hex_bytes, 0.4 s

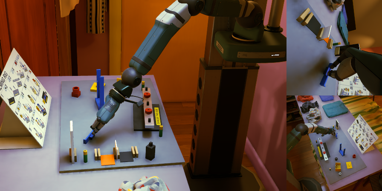R -147 832 1311, -47 86 19, -37 0 -93, 2, tips 15 33 124, 16 58 127, 6 43 71. Base. Camera 885, 2 46 89, 100 -4 0

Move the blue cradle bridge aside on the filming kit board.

83881083578972276BB8B7FF7D57FE7F282B7FA800800800800800800
